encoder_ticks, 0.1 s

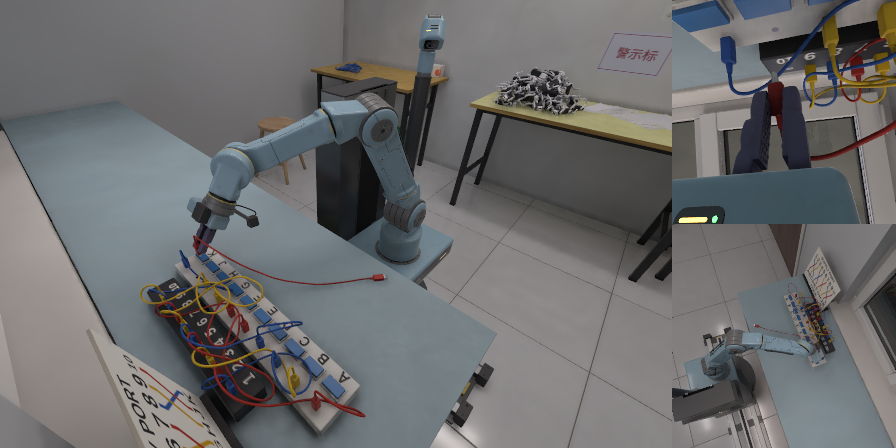R joints 90 26 -23 84 19 47 -51, -82 -618 105, -1 -60 -80, 100 2 -3, 11. Torso joints 176. Base. Camera 478 -782 555, -55 58 -60, 72 70 2
3077,2339,1791,3000,2269,2582,1471,11,176,0,0,2048

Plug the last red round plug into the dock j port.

3083,2370,1802,2996,2303,2547,1479,0,176,0,0,2048
